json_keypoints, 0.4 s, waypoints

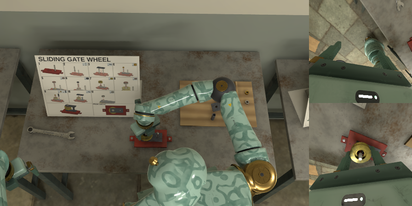R 434 22 904, 0 1 -100, 25 -97 0, 57. L 319 486 1142, 0 0 -100, 23 -97 0, 110. Base. Camera -62 150 2222, 42 -14 -90, -33 -95 0
{"right": {"points": [434.2, 21.1, 1024.2, 425.0, 58.9, 904.4, 444.0, -15.4, 904.0]}, "left": {"points": [319.0, 485.5, 1261.6, 334.0, 422.3, 1141.6, 303.9, 548.8, 1141.6]}, "base": [0.0, 0.0, 0.000]}

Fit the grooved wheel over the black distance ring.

{"right": {"points": [433.9, 20.7, 1015.0, 426.0, 53.6, 895.1, 442.5, -10.8, 894.8]}, "left": {"points": [318.8, 485.5, 1261.6, 333.9, 422.4, 1141.6, 303.7, 548.8, 1141.6]}, "base": [0.1, 0.2, 0.000]}
